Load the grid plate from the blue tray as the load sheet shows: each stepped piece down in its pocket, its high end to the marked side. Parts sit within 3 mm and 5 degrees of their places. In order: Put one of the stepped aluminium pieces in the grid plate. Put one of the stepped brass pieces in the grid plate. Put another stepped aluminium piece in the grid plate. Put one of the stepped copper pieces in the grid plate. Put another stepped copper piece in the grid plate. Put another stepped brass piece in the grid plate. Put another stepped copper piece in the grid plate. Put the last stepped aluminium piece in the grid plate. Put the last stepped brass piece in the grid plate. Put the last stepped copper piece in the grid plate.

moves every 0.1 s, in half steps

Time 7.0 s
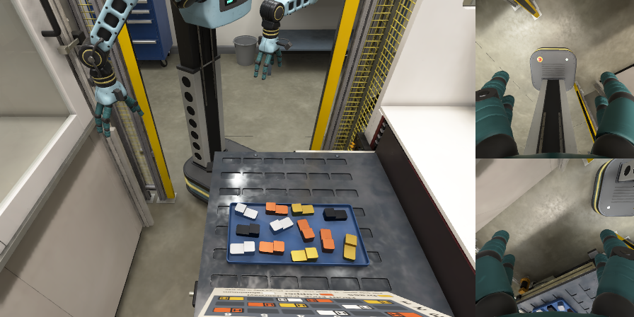C545 R406628433500600500558500581112t519434631i519566631m481566631r481434631e457518447 L532631521500600500442500418112t519566631i519434631m481434631r481566631e585566575

Re491488494 Le497488499
hold
Re492490496 Le497490499
R499496503
R499496503
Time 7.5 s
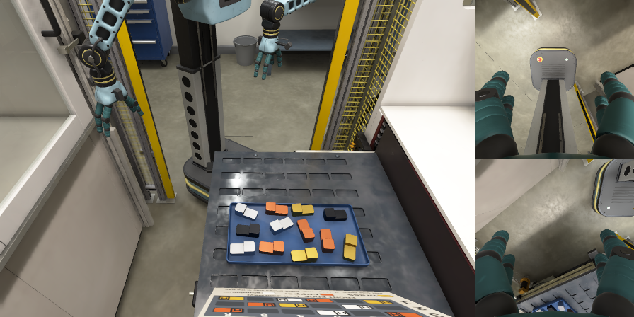C545 R406628433500600500558500582112t519434631i519566631m481566631r481434631e455516446 L532631521500600500442500418112t519566631i519434631m481434631r481566631e585564575

hold
hold
R533496502503500501500 L509500492
R567492499506500501500 L519500478
R604490498508498502500 L531502463
R628488497509498503500 L537504454
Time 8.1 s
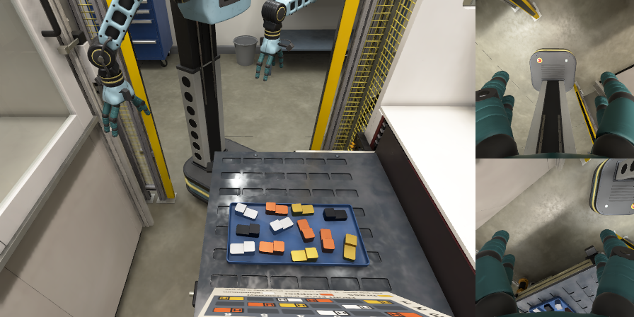C545 R414627432499600502558498582112t519434631i519566631m481566631r481434631e462514447 L534631518500600500442500419112t519566631i519434631m481434631r481566631e585564574

R639488496511498502500 L541506449
R643488498511498502500 L539506447
R643488498513498501500 L538504446
R645488497513498501500 L539504447
R646488499513498501500 L539504447
